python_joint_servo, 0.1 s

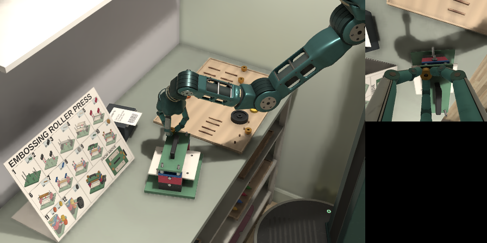R joints -16 40 75 -31 -88 -133, 614 95 135, 0 0 -100, -79 61 0, 20, tips 0 -19 150, 16 9 150, -15 9 151. Torso joints 695. Base. Camera 451 1415 1303, 7 -76 -65, -99 -10 1
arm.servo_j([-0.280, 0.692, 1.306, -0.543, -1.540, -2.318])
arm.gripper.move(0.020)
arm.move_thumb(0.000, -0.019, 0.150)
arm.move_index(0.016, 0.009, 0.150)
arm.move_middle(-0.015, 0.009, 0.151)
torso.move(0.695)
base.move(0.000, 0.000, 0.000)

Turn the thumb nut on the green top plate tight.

arm.servo_j([-0.292, 0.728, 1.236, -0.620, -1.611, -2.150])
arm.gripper.move(0.005)
arm.move_thumb(0.000, -0.009, 0.145)
arm.move_index(0.002, 0.001, 0.142)
arm.move_middle(0.000, 0.000, 0.142)
